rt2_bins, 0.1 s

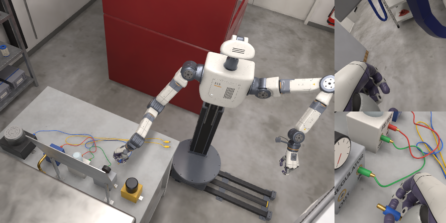R 553 -505 54, 37 10 -93, -17 -97 -18, 0, tips 18 35 105, 18 57 108, 7 45 63, -10 42 56, -22 42 51. L 417 434 232, 3 -9 -100, -96 -27 0, 14, tips 18 -27 107, 17 -68 108, 7 -44 75, -10 -40 66, -22 -39 60. Base. Camera 1370 -162 1681, -62 -8 -78, -24 97 9

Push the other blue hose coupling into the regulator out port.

0 133 127 125 129 136 130 255 128 128 128 128 128 128 128 128 128 128 128 128 128 128 128 128 128 128 128 128 128 219 128 128 128 128 128 128 128 128 128 128 128 128 128 128 128 128 128 128
